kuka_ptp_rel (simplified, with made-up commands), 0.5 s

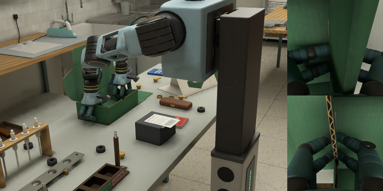R joints 74 40 -104 79 82 -64 -48, 504 -229 20, 1 0 -100, -1 100 0, 0, tips 18 -5 130, 19 8 131, -19 7 128, -19 -5 127. L joints 75 -10 -122 38 -80 69 143, 504 12 1, -5 15 -99, -3 99 15, 6, tips 19 10 105, 19 -12 103, -19 -13 105, -19 8 105. Torso joints 818. Base. Camera -419 1114 662, 48 -80 -36, -86 -50 -4

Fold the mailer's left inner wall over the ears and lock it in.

L: PTP_REL {A1 -0.29, A2 0.25, A3 0.14, A4 0.01, A5 0.00, A6 -0.64, A7 -0.29}
L: GRIP(12.6)
L: SET_thumb({thumb_x 0.0, thumb_y 2.6, thumb_z 1.6})
L: SET_index({index_x 0.0, index_y -4.7, index_z 2.7})
L: SET_middle({middle_x 0.0, middle_y -4.0, middle_z 1.7})
L: SET_ring({ring_x 0.0, ring_y 3.8, ring_z 3.8})
